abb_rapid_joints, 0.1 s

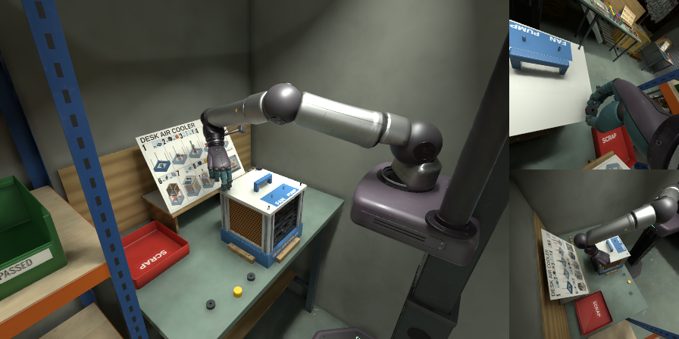R joints -32 76 -52 53 -111 -105 25, 576 176 252, 0 -1 -100, -82 57 -1, 19, tips 14 29 124, 24 62 126, 6 64 125, -10 42 56, -22 42 51. Torso joints 921. Base. Camera -18 760 735, 55 -70 -46, -78 -62 1
MoveAbsJ [-32.1,75.5,-52.4,53.0,-110.8,-104.7,24.5], vmax, fine, tool0;
g_MoveTo 19.0;
Set_thumb [14.2,28.7,124.4];
Set_index [24.4,61.8,125.7];
Set_middle [6.4,63.6,125.3];
Set_ring [-10.2,42.1,56.2];
Set_little [-21.9,41.7,51.0];
Set_torso [921.3];
Set_base [0.0,0.0,0.0];

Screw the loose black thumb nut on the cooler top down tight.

MoveAbsJ [-35.0,68.5,-52.2,72.8,-96.9,-88.9,45.0], vmax, fine, tool0;
g_MoveTo 4.0;
Set_thumb [18.5,46.5,119.1];
Set_index [22.1,51.4,122.9];
Set_middle [6.0,55.3,122.3];
Set_ring [-10.6,41.8,56.7];
Set_little [-21.2,40.9,51.6];
